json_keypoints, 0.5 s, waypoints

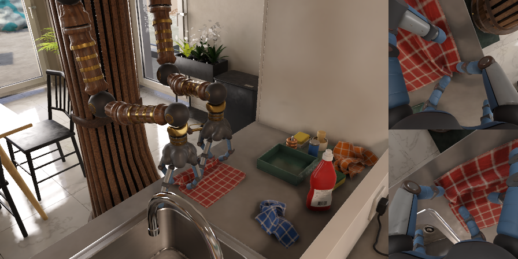R 583 -254 927, 0 0 -100, 99 17 0, 53, tips 0 -41 176, 138 0 164, 0 32 174, -140 0 163. L 589 -37 929, 0 0 -100, -99 -16 0, 27, tips 0 23 174, 138 0 164, 0 -23 173, -139 0 163. Base. Camera 1223 -991 1686, -54 69 -48, 80 60 -3
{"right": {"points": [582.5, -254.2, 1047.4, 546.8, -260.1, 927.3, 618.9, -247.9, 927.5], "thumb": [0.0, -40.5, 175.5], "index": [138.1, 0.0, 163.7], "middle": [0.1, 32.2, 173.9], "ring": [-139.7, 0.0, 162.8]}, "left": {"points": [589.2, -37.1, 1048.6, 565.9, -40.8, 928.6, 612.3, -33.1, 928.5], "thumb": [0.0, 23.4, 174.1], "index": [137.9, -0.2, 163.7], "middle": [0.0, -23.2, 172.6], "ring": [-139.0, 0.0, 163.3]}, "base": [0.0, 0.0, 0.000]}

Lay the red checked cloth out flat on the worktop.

{"right": {"points": [582.6, -254.0, 1047.8, 534.5, -262.0, 927.6, 631.6, -245.5, 928.0], "thumb": [0.0, -48.5, 178.5], "index": [146.1, 0.0, 157.7], "middle": [0.1, 49.2, 178.9], "ring": [-145.7, 0.0, 157.8]}, "left": {"points": [589.1, -36.9, 1048.9, 561.0, -41.6, 928.9, 617.2, -32.2, 928.9], "thumb": [0.0, 26.2, 177.1], "index": [128.0, -0.2, 170.7], "middle": [0.0, -30.1, 177.4], "ring": [-127.8, 0.5, 170.9]}, "base": [0.1, 0.0, 0.000]}
